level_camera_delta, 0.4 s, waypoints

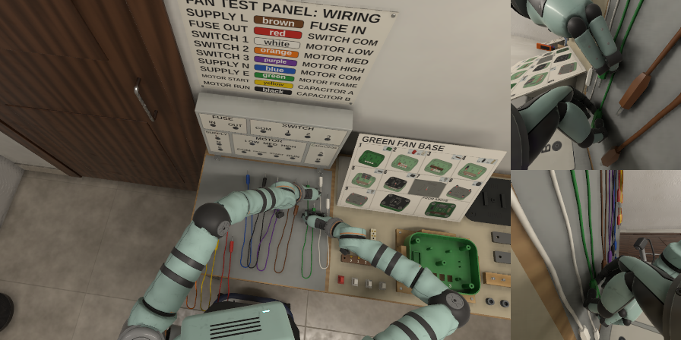R 198 1144 276, 7 76 64, -99 0 10, 3, tips 15 27 91, 15 50 92, 5 36 62. L 184 1145 357, 5 87 50, -99 0 11, 3, tips 14 -28 91, 15 -51 92, 5 -37 62. Base. Camera 1146, 0 93 36, 100 0 0

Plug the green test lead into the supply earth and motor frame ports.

R500501500501501500497t503519488i504482487m500500496 L499503500500500500497t503482489i504518488m500500496 B500500500
